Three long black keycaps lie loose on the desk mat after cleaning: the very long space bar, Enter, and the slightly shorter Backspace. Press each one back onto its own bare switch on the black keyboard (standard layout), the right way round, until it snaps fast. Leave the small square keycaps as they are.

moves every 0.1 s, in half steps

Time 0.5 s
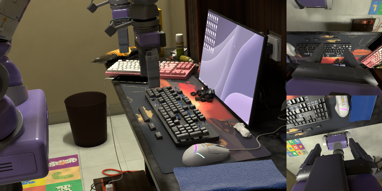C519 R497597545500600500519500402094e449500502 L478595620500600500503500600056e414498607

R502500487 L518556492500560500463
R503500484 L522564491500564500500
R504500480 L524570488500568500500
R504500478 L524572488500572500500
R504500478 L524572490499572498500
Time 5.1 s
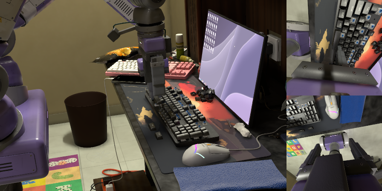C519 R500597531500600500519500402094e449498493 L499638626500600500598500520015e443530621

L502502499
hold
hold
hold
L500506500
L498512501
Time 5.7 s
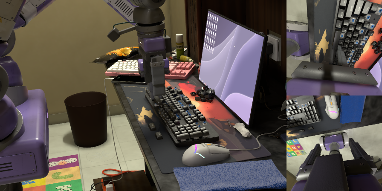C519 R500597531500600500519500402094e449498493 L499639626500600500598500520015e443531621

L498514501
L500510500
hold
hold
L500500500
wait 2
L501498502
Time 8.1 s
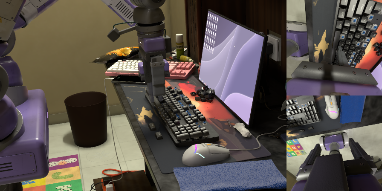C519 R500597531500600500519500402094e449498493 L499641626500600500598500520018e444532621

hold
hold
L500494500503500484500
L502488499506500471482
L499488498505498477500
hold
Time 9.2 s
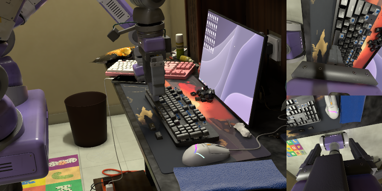C519 R500597531500600500519500402094e449498493 L499641626514599503597485521000e441527621

L500518500
L500516500
L500520500
L500524500
L500528500
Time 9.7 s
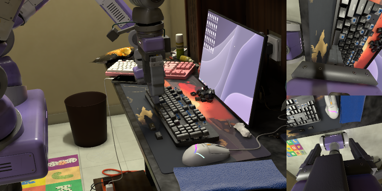C519 R499597531500600500519500402094e449498493 L499643626515599504597484521000e442528621

L500530500
hold
hold
L500506500
L499482496499502503526
L497468470499502503500
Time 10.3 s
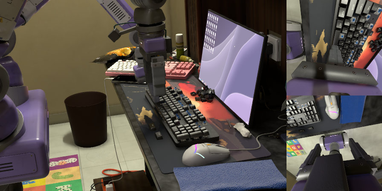C519 R500597531500600500519500402094e449498493 L499641625514599503597486520000e441528621

L492464435499500504500
L489478405499500509500
L489494392497500511500
L487502391498502513500
L486502395498502513500
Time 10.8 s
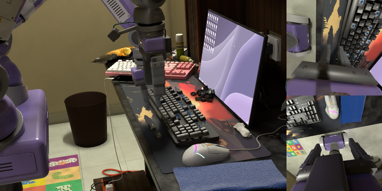C519 R500597531500600500519500402094e449498493 L496637599505600501598495519026e445521609

L491512417497500511500
L493524444
L498520473499500503500
L500510492
L500502500
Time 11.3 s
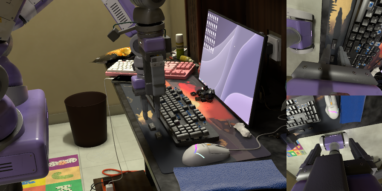C519 R500597531500600500519500402094e449498493 L495641589501600500598499520026e450523603

hold
hold
L498516501499502503500
L498530501
L498534501
L501528502
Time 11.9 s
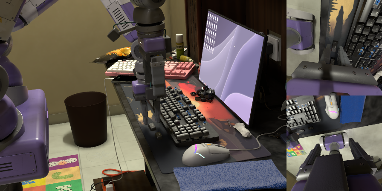C519 R500597531500600500519500402094e449498493 L495646589500600500598500519026e453526603

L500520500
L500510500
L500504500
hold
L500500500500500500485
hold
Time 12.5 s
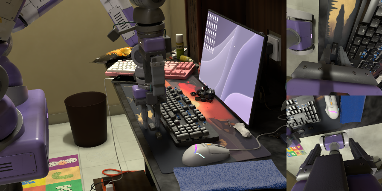C519 R500597531500600500519500402094e449498493 L495648589500600500598500519026e454528603

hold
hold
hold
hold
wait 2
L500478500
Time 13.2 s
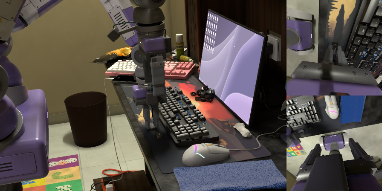C519 R500597531500600500519500402094e449498493 L495648589500600500598500519015e454528603

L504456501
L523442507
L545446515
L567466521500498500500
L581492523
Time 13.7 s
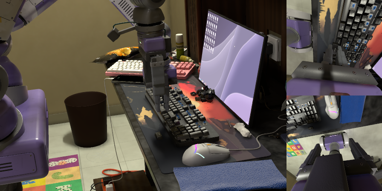C519 R500597531500600500519500402094e449498493 L506636592500600500598500520016e451525605

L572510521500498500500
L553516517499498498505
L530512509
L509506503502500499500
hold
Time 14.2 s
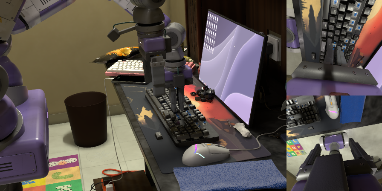C519 R500597531500600500519500402094e449498493 L515639595500600500598500520011e456534604

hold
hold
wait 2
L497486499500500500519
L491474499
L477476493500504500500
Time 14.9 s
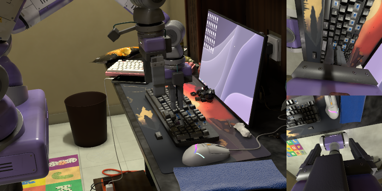C519 R500597531500600500519500402094e449498493 L515636595500600500598500520011e455532604

L463486489500508500500
L463494491500510500500
L470498493500508500500
L482500497
L495500497498502501500
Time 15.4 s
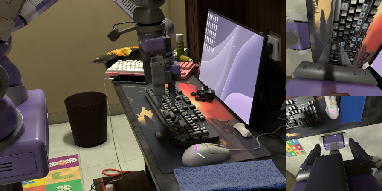C519 R500597531500600500519500402094e449498493 L507634593500600500599500514030e451526605

hold
hold
L501518502
L501532502502500499500
L501536502
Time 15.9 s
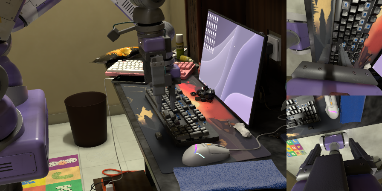C519 R500597531500600500519500402094e449498493 L507638593500600500599500513030e453528605

L500528500
L500516500
hold
L500500500
L500500500500500500482
hold
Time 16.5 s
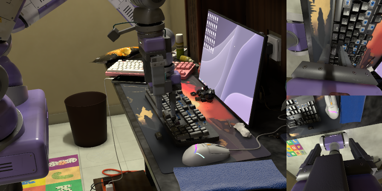C519 R500597531500600500519500402094e449498493 L507641593500600500599500514030e454530605

hold
hold
hold
hold
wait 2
L496484499
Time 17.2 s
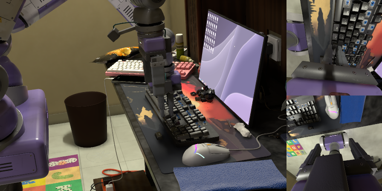C519 R500597531500600500519500402094e449498493 L507641593500600500599500514017e454530605

L487470498
L467474494500496500500
L448492489500494500500
L446512490500494500500
L456526493499492503500
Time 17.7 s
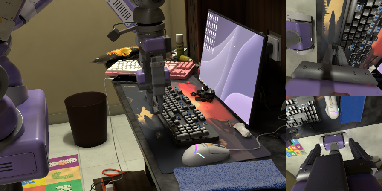C519 R500597531500600500519500402094e449498493 L497638591501600501599499517017e449523604

L475540495
L491550499500496500500
L500544500
L500528500
L500512500
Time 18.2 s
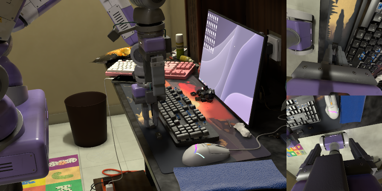C519 R500597531500600500519500402094e449498493 L494648591500600500598500520017e453528603

L500504500
hold
hold
L500500500500500500511
hold
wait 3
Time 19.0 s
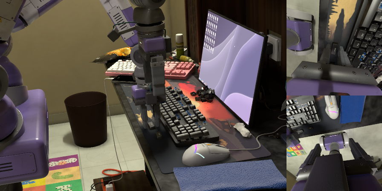C519 R500597531500600500519500402094e449498493 L494649591500600500598500520028e454528603

hold
L500494500
L500486500
L500478500
L500476500
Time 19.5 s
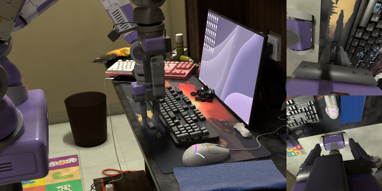C519 R500597531500600500519500402094e449498493 L494646591500600500598500520028e452526603

L500480500
hold
hold
hold
L501510502
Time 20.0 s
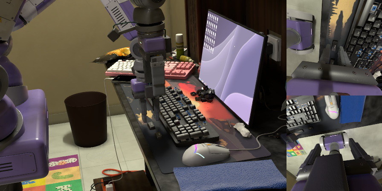C519 R500597531500600500519500402094e449498493 L494644591500600500598500520028e451525604

L501518502
L501522502
L500518500
L500512500
L500506500
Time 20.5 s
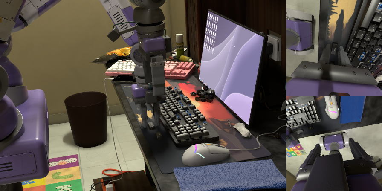C519 R500597531500600500519500402094e449498493 L494648591500600500598500520028e453528603

hold
hold
L500500500500500500483
hold
hold
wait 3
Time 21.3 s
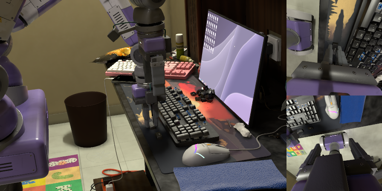C519 R500597531500600500519500402094e449498493 L494648591500600500598500520015e453528603

hold
hold
L498478501
L503456501
L524442503
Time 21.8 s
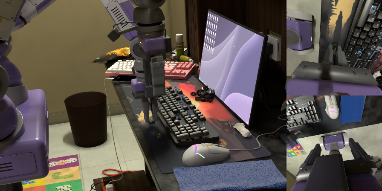C519 R500597531500600500519500402094e449498493 L495642591500600500598500520015e451525604

L547444508
L571466513
L583492516
L574510515
L556514512
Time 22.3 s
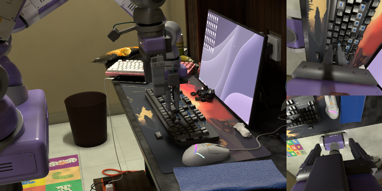C519 R500597531500600500519500402094e449498493 L513638595500600500598500520015e455531605

L530512507
L511508503
hold
hold
hold
L498506501
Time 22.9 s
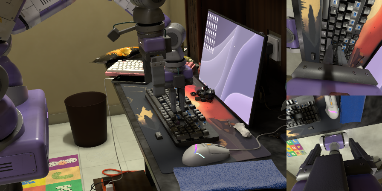C519 R500597531500600500519500402094e449498493 L516639595500600500598500520015e457535604

L498510501
L498512501
L500510500
hold
L500502500
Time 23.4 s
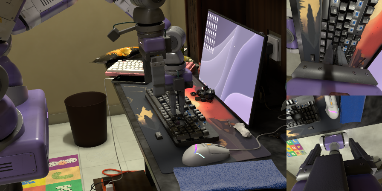C519 R500597531500600500519500402094e449498493 L515641595500600500598500520015e457536604

hold
hold
L500500500498500501510
L500500500498500501503
hold
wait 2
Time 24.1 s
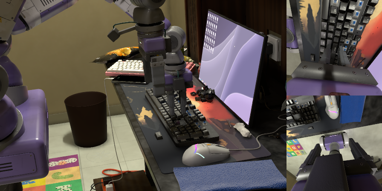C519 R500597531500600500519500402094e449498493 L515641595500600499598500520020e457536605

hold
hold
hold
L500494500505500484500
L500488500507500470482
L499488498504500478500
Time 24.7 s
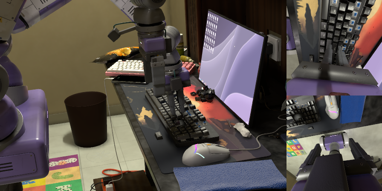C519 R500597531500600500519500402094e449498493 L515640595511599502597489520018e455531603

hold
hold
hold
hold
hold
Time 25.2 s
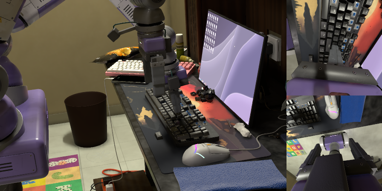C519 R500597531500600500519500402094e449498493 L515640595514599503597486520000e454529603

L500508500
L500514500
L500516500
L500518500
L500518500
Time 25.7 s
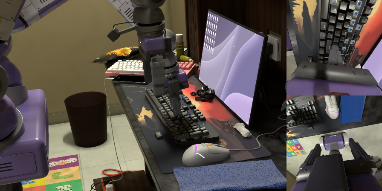C519 R500597531500600500519500402094e449498493 L515643595514599503597486520000e455531603

L500520500
L500526500
L500532500
hold
hold
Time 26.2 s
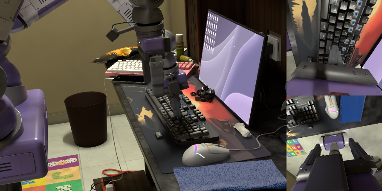C519 R499597531500600500519500402094e449498493 L515643595515599503597485520000e456531603

hold
L500506500
L497482497499500503526
L488468481499500504500
L473464460499500504500
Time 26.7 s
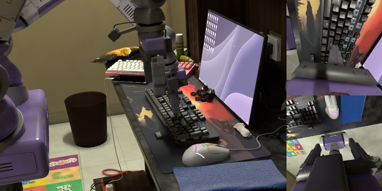C519 R500597531500600500519500402094e449498493 L514639593512599502597487520003e454529602

L460480439498500507500
L452494429497500511500
L452500427498500513500
L454504435498500513500
L465514450497500511500
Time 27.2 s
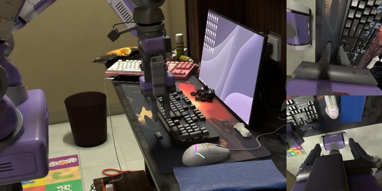C519 R500597531500600500519500402094e449498493 L501638575503600501598497520026e454523595

L477522467498500507500
L489518485499502504500
L496510495
hold
hold
hold
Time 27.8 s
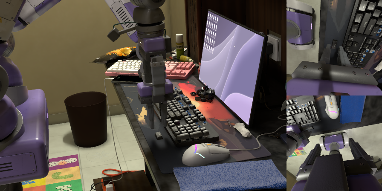C519 R500597531500600500519500402094e449498493 L499641572500600500598500520026e456525592

L500514500
L499530503
L499534503
L501530502
L500520500
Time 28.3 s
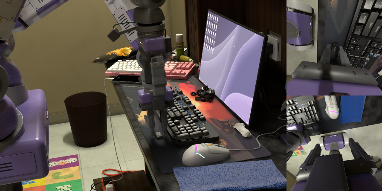C519 R500597531500600500519500402094e449498493 L499647572500600500598500520026e458529592

L500512500
hold
hold
L500500500500500500485
hold
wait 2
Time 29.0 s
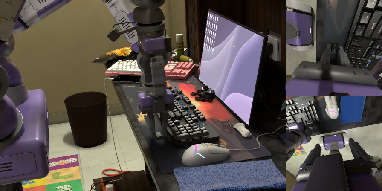C519 R500597531500600500519500402094e449498493 L499649572500600500598500520019e459530591

hold
hold
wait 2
L498476501
L503454503
L520442517
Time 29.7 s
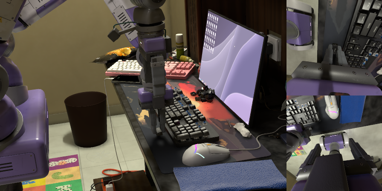C519 R500597531500600500519500402094e449498493 L500644572500600500598500520015e457527592

L539446538
L560466559
L573490571
L576504575
L572506568499498498500
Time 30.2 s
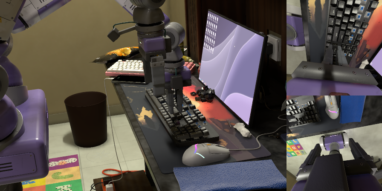C519 R500597531500600500519500402094e449498493 L515636588499600500598501520015e457532600

L557508555
L542512541
L524510522
L509508508
hold
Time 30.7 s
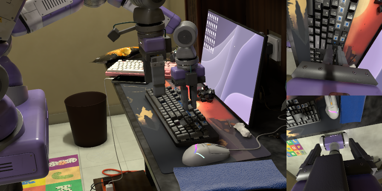C519 R500597531500600500519500402094e449498493 L525639597500600500598500520015e461542602

hold
hold
L499506498
L499510498
L500512500
